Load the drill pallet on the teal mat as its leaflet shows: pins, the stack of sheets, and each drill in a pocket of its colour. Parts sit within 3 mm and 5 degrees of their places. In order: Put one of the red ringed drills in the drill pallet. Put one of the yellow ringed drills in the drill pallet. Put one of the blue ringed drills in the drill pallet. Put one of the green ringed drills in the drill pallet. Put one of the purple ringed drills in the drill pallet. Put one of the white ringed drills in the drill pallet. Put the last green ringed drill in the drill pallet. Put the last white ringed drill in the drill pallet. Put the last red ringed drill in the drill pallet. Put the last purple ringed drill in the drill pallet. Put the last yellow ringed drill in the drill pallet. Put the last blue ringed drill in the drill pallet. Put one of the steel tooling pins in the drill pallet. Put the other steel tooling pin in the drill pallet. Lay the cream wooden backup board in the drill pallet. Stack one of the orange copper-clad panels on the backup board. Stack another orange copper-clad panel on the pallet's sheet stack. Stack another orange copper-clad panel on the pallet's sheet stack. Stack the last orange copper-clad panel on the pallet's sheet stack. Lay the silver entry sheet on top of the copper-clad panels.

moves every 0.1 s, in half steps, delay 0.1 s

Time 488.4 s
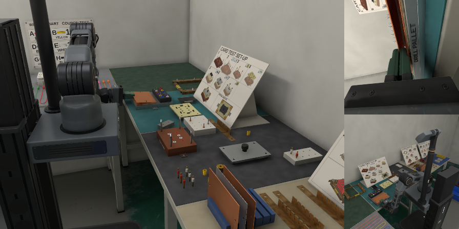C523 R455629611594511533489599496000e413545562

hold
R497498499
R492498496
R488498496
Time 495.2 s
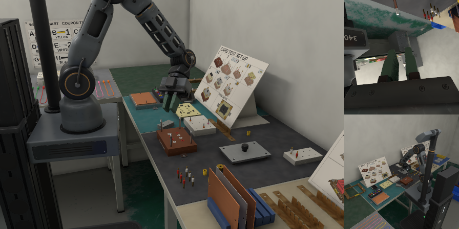C523 R503597482474572435587489452016e460500498

R517500464503536484500
R519500464501536485500
R519502464501534485500
R519502464501536483500
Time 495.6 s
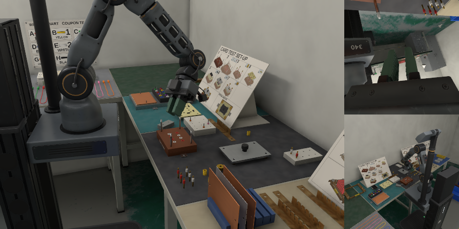C523 R507597475466576445570482431016e463501493

R521500461501536483500
R521500463501536483500
R519502464501536485500
R520502466503536484500
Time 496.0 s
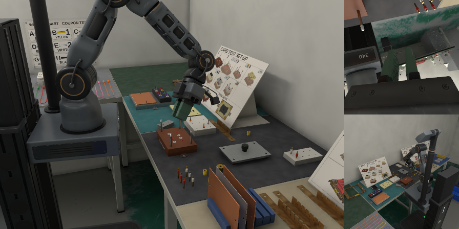C523 R511598467463581455548475416016e466502489

R521500463503536484500
R521500463501534483500
R519502464501534483500
R521500463501536485500
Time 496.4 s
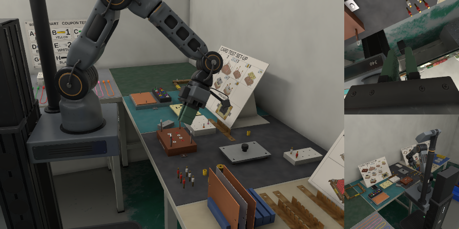C523 R516598459462586466521472406016e468504484

R524500460499536485500
R524500458499536485500
R524502458499536484500
R524500458499536484500
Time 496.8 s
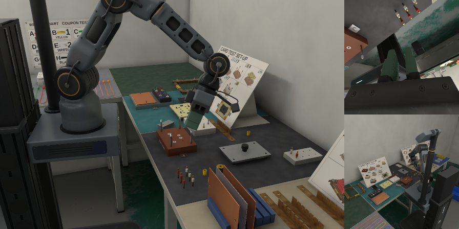C523 R520598452464590475496472404016e470505480

R526500457499536485500
R526500457499534485500
R526502457499536484500
R526500457499536484500
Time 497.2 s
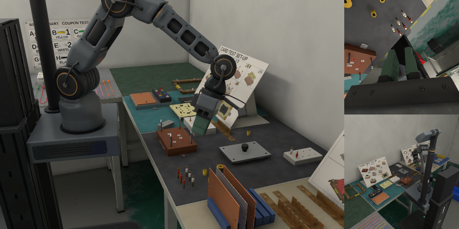C523 R525598443468593484469473409016e472508474

R526500457501536483500
R527500455501534485500
R529500454501534485500
R530500452501536483500
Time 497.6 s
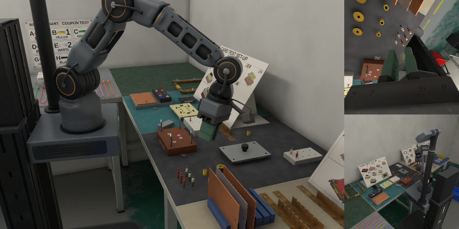C523 R531598433477597492440479422016e474512467

R528502452501536483500
R528500452501536485500
R530500452501536485500
R530502452501536483500
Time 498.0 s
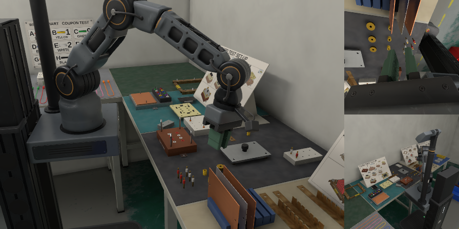C523 R537598423487599498420488441016e476516461

R526504453501536483500
R524512458499532485500
R522520465500528487500
R517532475499518492500
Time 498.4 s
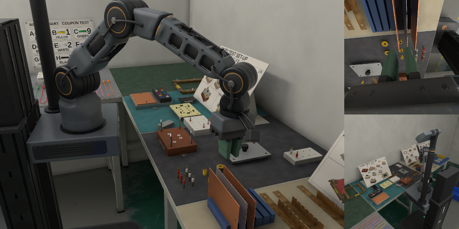C523 R542600414496600500408497460016e477520457

R509540484501508496500
R504534492
R501518497
hold
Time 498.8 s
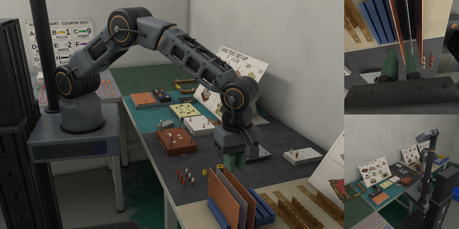C523 R545607411500600500405500468016e479524454

R500500500
hold
R500508500
R501522502
R501534502
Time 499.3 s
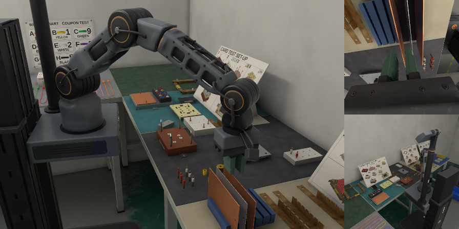C523 R545608411500600500405500468016e480524454

R500532500
R502522499
R500510500
hold
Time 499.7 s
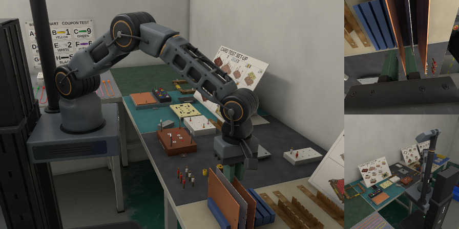C523 R545614411500600500405500468016e481527453

hold
R500500500500502500484
hold
hold
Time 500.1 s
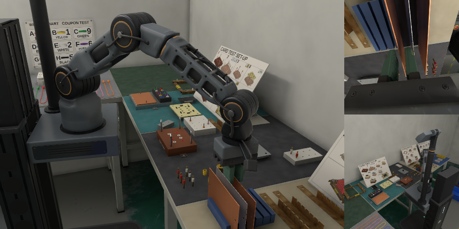C523 R545614411500600500405500469016e481527453

hold
hold
hold
hold
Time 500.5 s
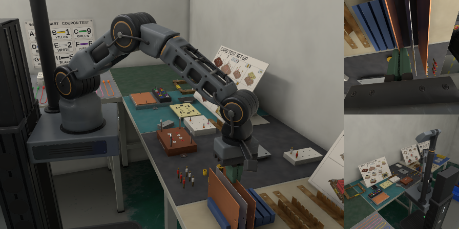C523 R545614411500600500405501468000e481527453

hold
R500470500
R500440500
R498412501
R498402501
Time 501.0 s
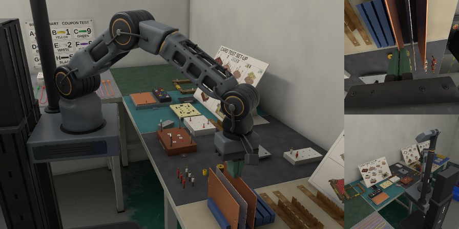C523 R545606411500600500405501469000e479523454

R500396500
R499398503498498501500
R492418513499490504500
R484440529499480509500
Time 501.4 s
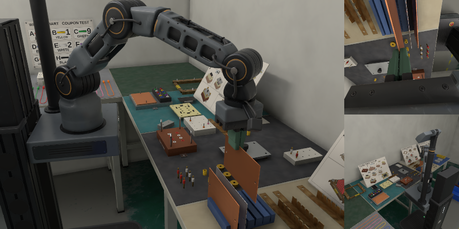C523 R545588411500600500405500468000e476518457

R478466541498472511500
R474484549496466512500
R471490552494462515500
R471490552494462515500
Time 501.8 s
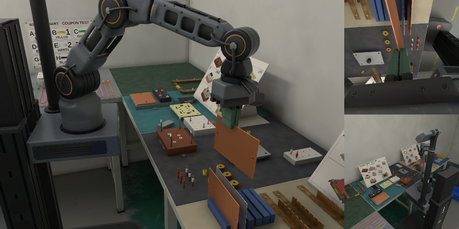C523 R540579420492600496415492448000e471511464

R471490552494464515500
R471492550497464516500
R471492552497464516500
R473492550496464514500
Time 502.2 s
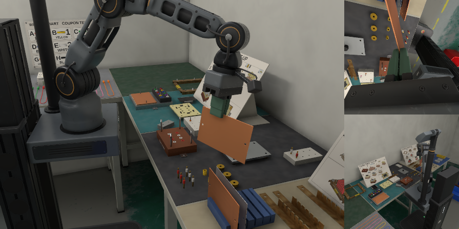C523 R534577429485598490431482430000e468507469

R474492547496464514500
R476494546496464514500
R476494546496462514500
R475494544496462514500
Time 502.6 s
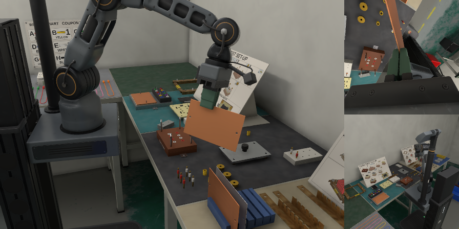C523 R529576439478596483453474415000e464502476

R475494544496464514500
R477496544496464514500
R477494544496464514500
R476494546496462514500
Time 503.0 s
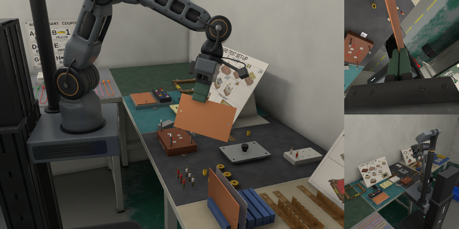C523 R523575450475593472484468407000e458499482

R477494544496464514500
R479496543496464514500
R480498541496464514500
R479498539494464515500
